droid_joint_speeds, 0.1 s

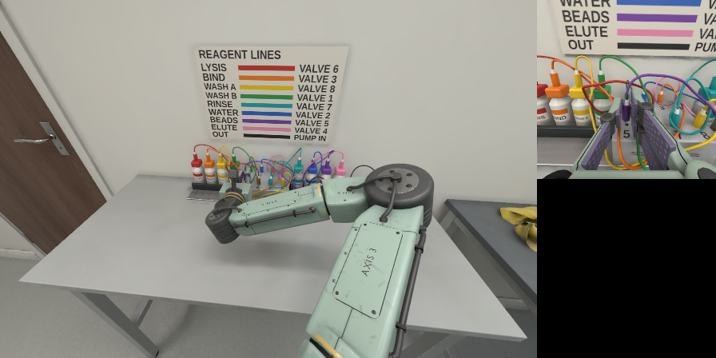R joints 38 108 -106 130 9 -87 -67, 803 148 973, 100 0 -10, 1 -100 1, 13. Torso joints 619. Base. Head 6 36. Camera 243 9 1365, 81 8 -58, 10 -100 0

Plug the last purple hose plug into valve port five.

[-0.01, -0.01, -0.01, -0.05, -0.01, 0.04, 0.00, 1.00, 0.000, 0.000, 0.000, 0.00, 0.00, 0.00]
